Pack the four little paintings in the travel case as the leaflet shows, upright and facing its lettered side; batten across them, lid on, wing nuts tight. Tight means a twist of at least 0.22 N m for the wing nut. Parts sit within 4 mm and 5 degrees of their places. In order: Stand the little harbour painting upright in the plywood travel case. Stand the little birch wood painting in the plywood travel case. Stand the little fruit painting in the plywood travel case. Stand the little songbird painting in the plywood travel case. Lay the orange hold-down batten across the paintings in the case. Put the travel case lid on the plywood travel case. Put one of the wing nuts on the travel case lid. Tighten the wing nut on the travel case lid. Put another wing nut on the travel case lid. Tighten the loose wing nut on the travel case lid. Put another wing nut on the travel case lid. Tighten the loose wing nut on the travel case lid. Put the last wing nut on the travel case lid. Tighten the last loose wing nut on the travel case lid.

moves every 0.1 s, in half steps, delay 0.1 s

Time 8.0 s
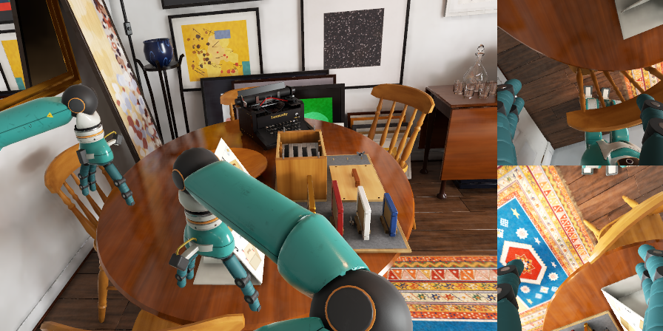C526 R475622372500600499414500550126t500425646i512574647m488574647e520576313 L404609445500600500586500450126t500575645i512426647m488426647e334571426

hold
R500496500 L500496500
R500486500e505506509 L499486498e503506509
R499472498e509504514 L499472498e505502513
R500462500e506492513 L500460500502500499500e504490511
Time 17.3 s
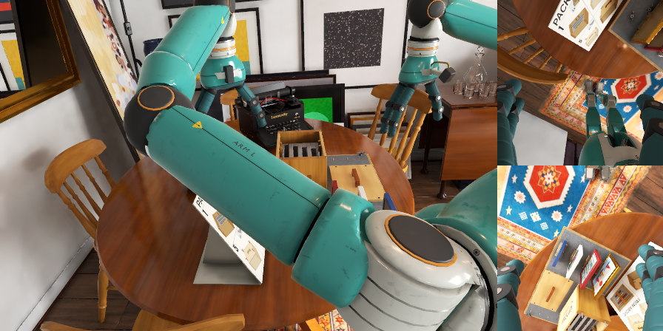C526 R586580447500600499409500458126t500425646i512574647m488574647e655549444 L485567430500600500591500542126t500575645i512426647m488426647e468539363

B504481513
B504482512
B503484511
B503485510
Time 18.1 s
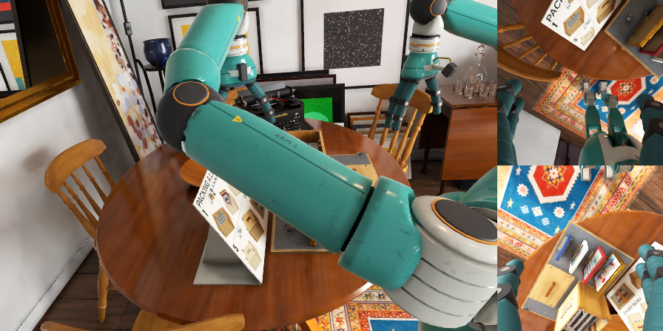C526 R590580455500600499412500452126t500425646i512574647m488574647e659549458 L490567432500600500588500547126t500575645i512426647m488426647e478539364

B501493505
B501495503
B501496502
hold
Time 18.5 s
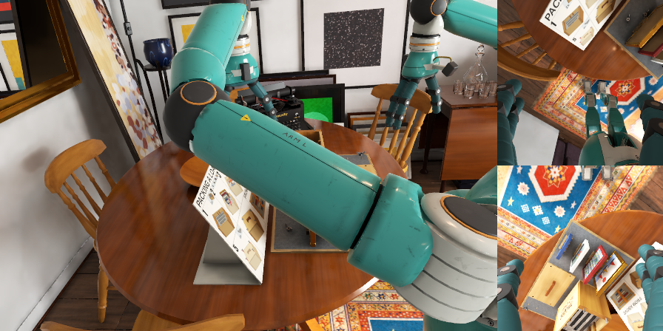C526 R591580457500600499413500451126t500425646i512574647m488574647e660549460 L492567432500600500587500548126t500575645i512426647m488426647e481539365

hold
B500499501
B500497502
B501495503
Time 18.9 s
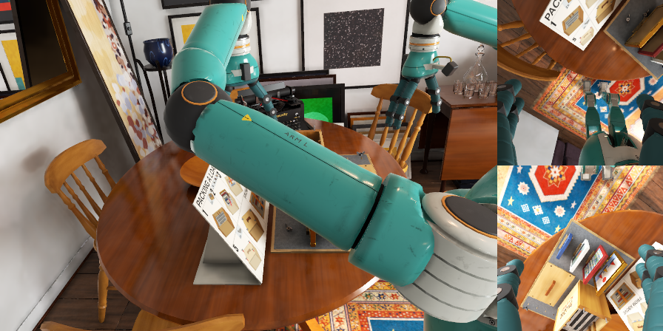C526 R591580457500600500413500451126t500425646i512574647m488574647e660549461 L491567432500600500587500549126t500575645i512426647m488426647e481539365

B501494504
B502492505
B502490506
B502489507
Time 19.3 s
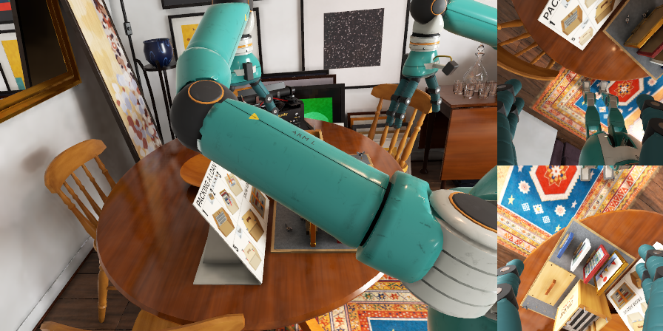C526 R592580459500600500414500450126t500425646i512574647m488574647e661549463 L493567433500600500587500550126t500575645i512426647m488426647e483539365

B502488508
B503486508
B503484509
B504483510
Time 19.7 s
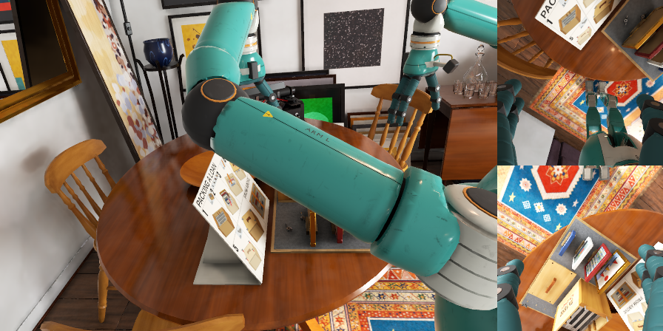C526 R593580462500600500415500448126t500425646i512574647m488574647e662549468 L495567434500600500585500552126t500575645i512426647m488426647e486539366

B504482511
B504480512
B504479513
B505478514
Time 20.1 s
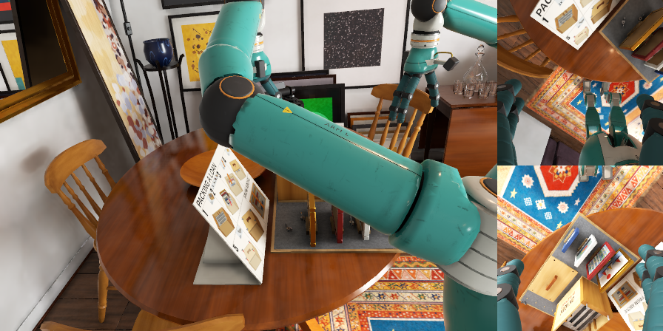C526 R596580468500600500417500445126t500425646i512574647m488574647e664549476 L498567436500600500584500555126t500575645i512426647m488426647e492539368

B505476515
B505475516
B505474516
B506472517
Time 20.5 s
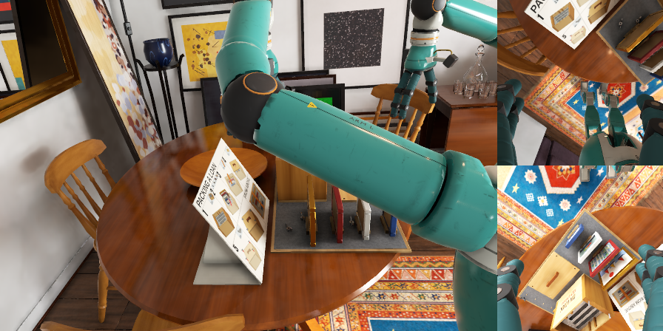C526 R598580474500600499419500441126t500425646i512574647m488574647e666549485 L502567438500600500581500559126t500575645i512426647m488426647e499539370

B506471518
B506470519
B506469519
B507468520
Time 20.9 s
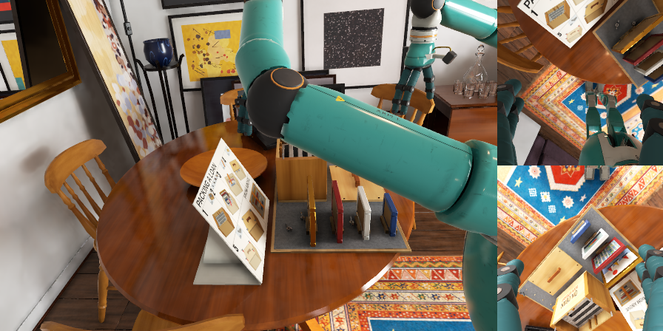C526 R601580483500600500423500437126t500425646i512574647m488574647e668549497 L507567441500600500578500563126t500575645i512426647m488426647e507539372

B507467520
B507466521
B508465521
B508464522
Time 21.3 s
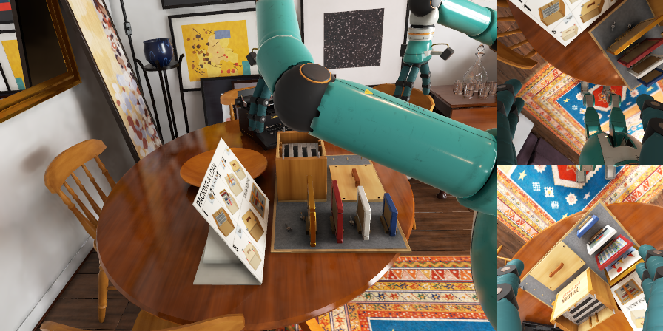C526 R604580492500600500427500432126t500425646i512574647m488574647e670549510 L513567445500600500574500568126t500575645i512426647m488426647e517539376

B508463522
B508463523
B508463523
B508462524
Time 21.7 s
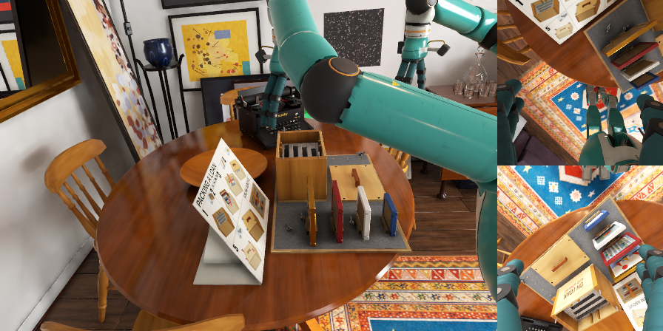C526 R606580503500600500431500427126t500425646i512574647m488574647e671549526 L518567450500600500569500572126t500575645i512426647m488426647e527539382

B508460525
B508460525
B509460524
B509460524
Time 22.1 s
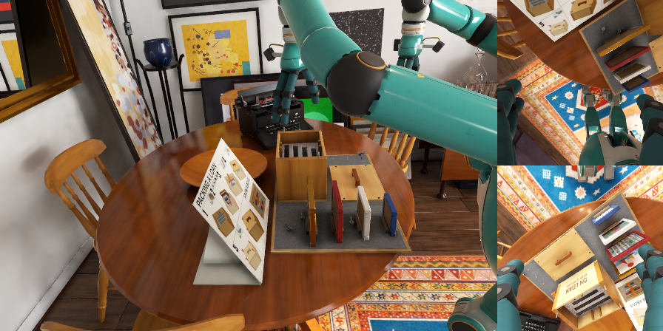C526 R608580515500600500437500422126t500425646i512574647m488574647e670549542 L524567455500600500563500577126t500575645i512426647m488426647e538539388

B509459525
B509459526
B509459526
B509459525
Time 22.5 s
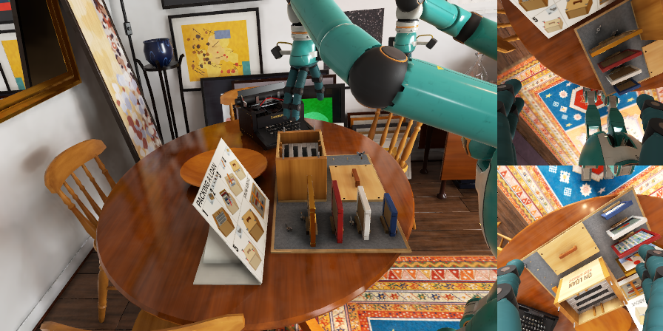C526 R608580527500600500443500418126t500425646i512574647m488574647e669549559 L529567461500600500557500582126t500575645i512426647m488426647e548539395

B509458525
B509459526
B509459526
B509458525
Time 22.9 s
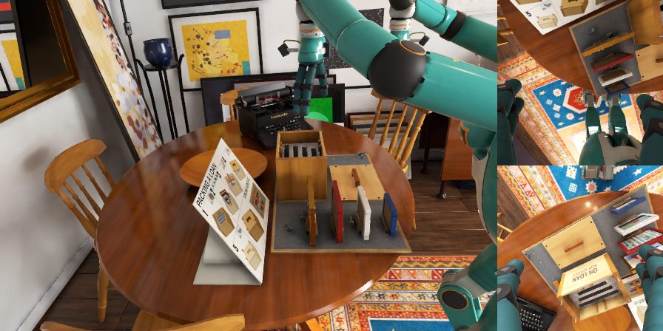C526 R608580539500600500450500414126t500425646i512574647m488574647e666549576 L534567468500600500551500586126t500575645i512426647m488426647e558539403

B508459525
B508460525
B509459525
B509459525
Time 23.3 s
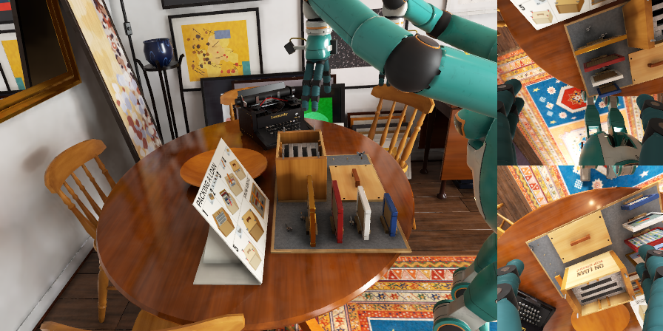C526 R607580551500600500456500410126t500425646i512574647m488574647e662549592 L539567475500600500544500590126t500575645i512426647m488426647e567539412

B509460525
B508461525
B508462524
B508462523
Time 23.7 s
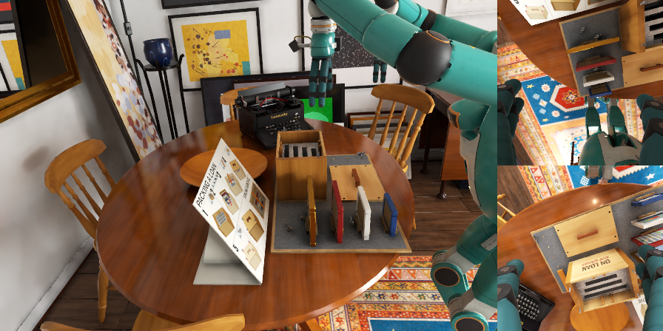C526 R604580563500600500463500407126t500425646i512574647m488574647e656549608 L542567482500600500537500593126t500575645i512426647m488426647e576539421

B508462523
B508463523
B508464522
B508465521
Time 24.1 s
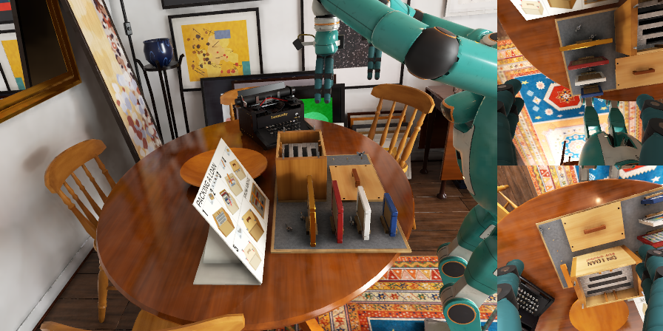C526 R602580574500600500470500405126t500425646i512574647m488574647e650549622 L546567489500600500531500595126t500575645i512426647m488426647e583539431

B507465521
B507466521
B507467521
B507469519
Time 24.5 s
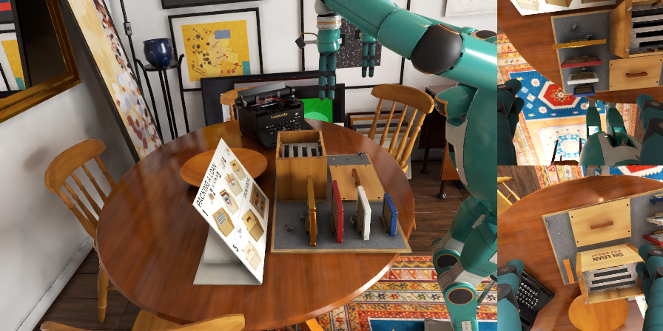C526 R599580584500600500476500403126t500425646i512574647m488574647e644549636 L548567495500600500525500597126t500575645i512426647m488426647e589539440

B506470518
B506470518
B506471518
B506473517
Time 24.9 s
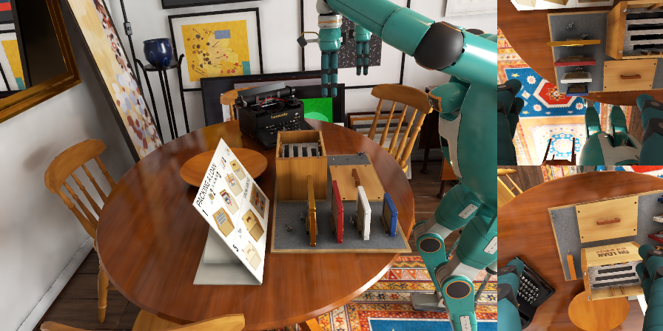C526 R595580592500600500481500402126t500425646i512574647m488574647e638549647 L550567501500600500519500598126t500575645i512426647m488426647e594539448

B505474516
B505475515
B505477515
B505478514
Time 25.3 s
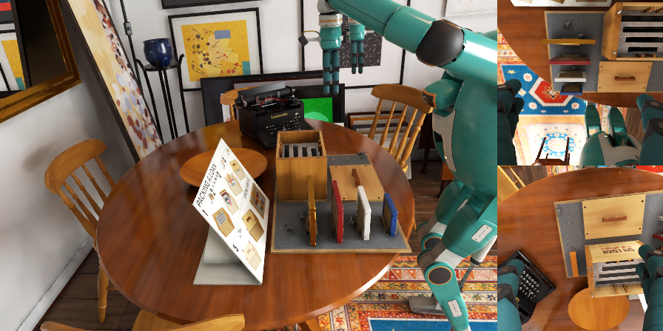C526 R592580599500600500486500401126t500425646i512574647m488574647e632549656 L551567506500600500515500599126t500575645i512426647m488426647e598539455

B504479513
B504480512
B503482511
B503484510
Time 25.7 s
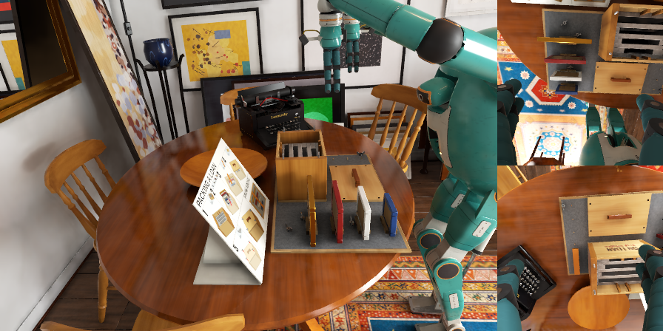C526 R589580605500600500490500401126t500425646i512574647m488574647e626549663 L552567510500600500511500599126t500575645i512426647m488426647e600539461

B503485509
B503487508
B502488507
B502490506
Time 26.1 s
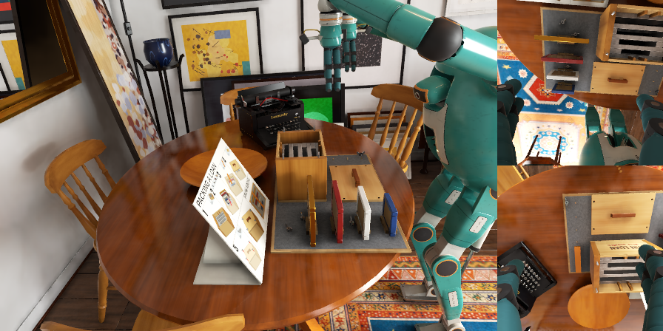C526 R587580609500600500492500400126t500425646i512574647m488574647e623549668 L552567513500600500508500600126t500575645i512426647m488426647e602539466

B502491506
B502493505
B501494504
B501496502
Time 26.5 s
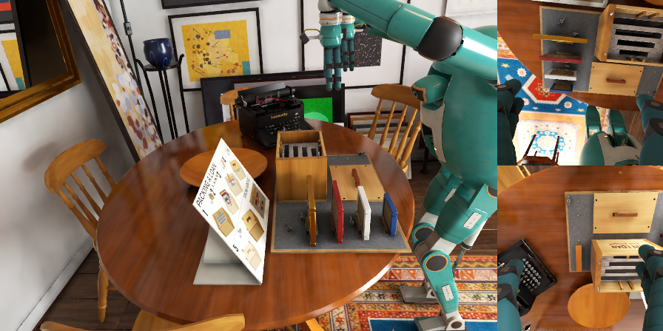C526 R586580611500600500494500400126t500425646i512574647m488574647e620549671 L552567514500600500507500600126t500575645i512426647m488426647e603539468

B500497501
hold
hold
hold
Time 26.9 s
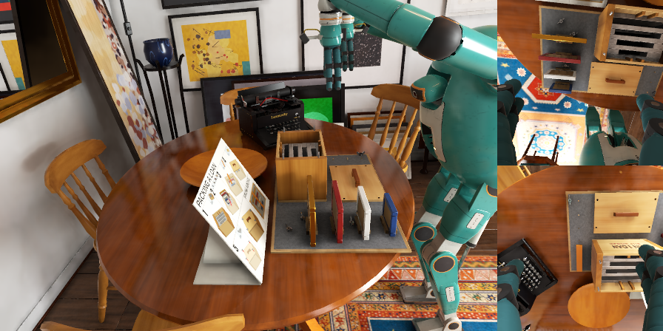C526 R586580612500600500494500400126t500425646i512574647m488574647e620549672 L553567515500600500506500600126t500575645i512426647m488426647e604539469

hold
hold
hold
E495508
E482531
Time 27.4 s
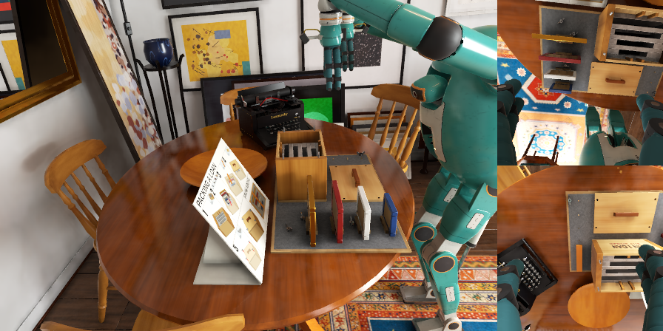C526 R586580611500600500494500400126t500425646i512574647m488574647e620549672 L553567515500600500506500600126t500575645i512426647m488426647e604539469

E466558
E456574
E459568
E473545
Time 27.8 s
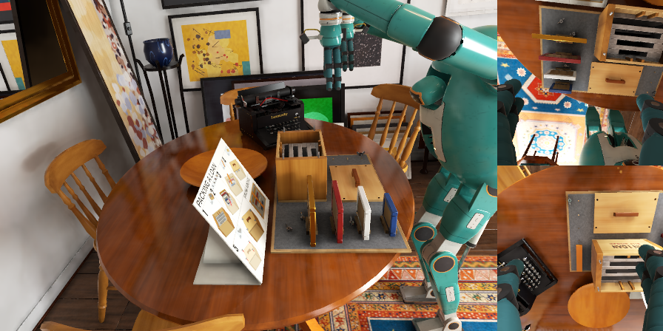C526 R586580611500600500494500400126t500425646i512574647m488574647e620549672 L553567515500600500506500600126t500575645i512426647m488426647e604539469

hold
hold
hold
hold
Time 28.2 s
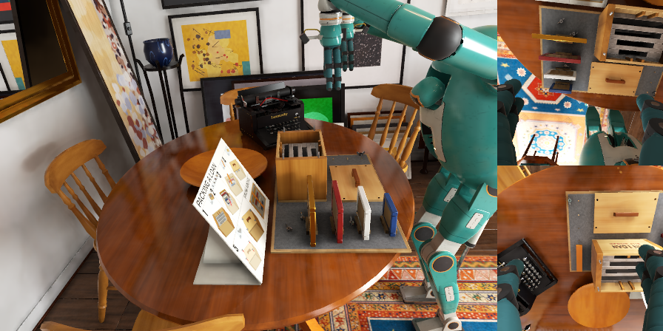C526 R586580611500600500494500400126t500425646i512574647m488574647e620549672 L553567515500600500506500600126t500575645i512426647m488426647e604539469

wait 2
B502501499
B512504497
B526508494
B535511491
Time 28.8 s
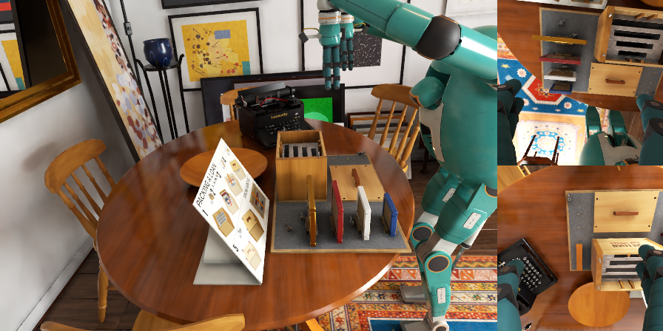C526 R584579611500600500494500400126t500425646i512574647m488574647e618549672 L551566515500600500507500600126t500575645i512426647m488426647e602539469

B534510491
B522507495
hold
hold
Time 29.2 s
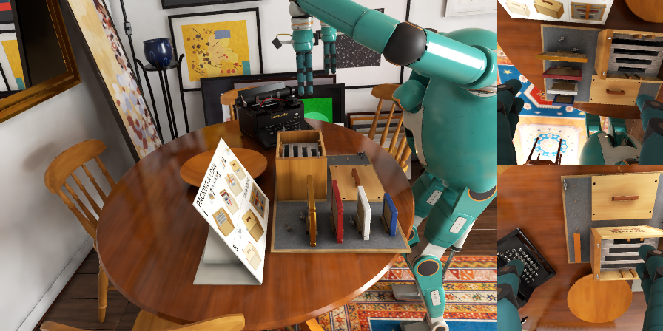C526 R570581610501600500492500400126t500425646i512574647m488574647e607549670 L534568514501600500509500600126t500575645i512426647m488426647e586540468

hold
hold
hold
hold
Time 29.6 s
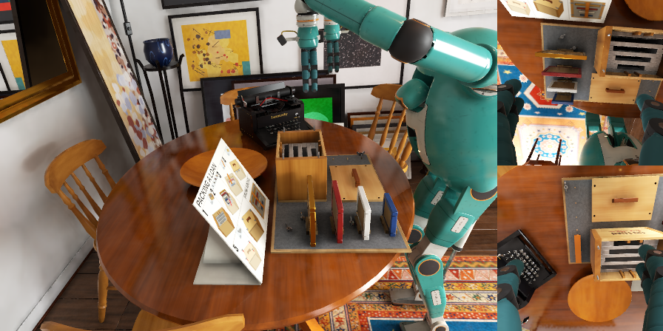C526 R572580610501600500492500400126t500425646i512574647m488574647e608549670 L537567514500600500509500600126t500575645i512426647m488426647e587539467

hold
hold
hold
hold
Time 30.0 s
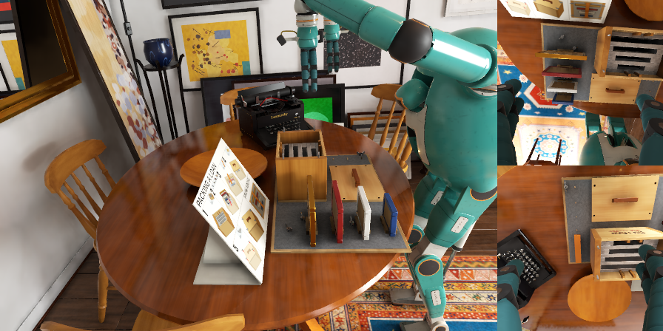C526 R572580610500600500492500400126t500425646i512574647m488574647e608549670 L537567514500600500509500600126t500575645i512426647m488426647e587539467

R498496504500480500500t500508500i500492500m500492500e508486503 L500498500500492500500t500492500i500509500m500509500e504490500
R499494510500458500500t500512500i500488500m500488500e517472506 L502496500500482500500t500488500i500512500m500512500e510480499
R496504522500442500500t500511500i500489500m500489500e527470514 L502502496500472500500t500489500i500511500m500511500e514478495
R490520539500434500500t500509499i500490499m500490499e530488523 L499518492500466500500t500491499i500511499m500511499
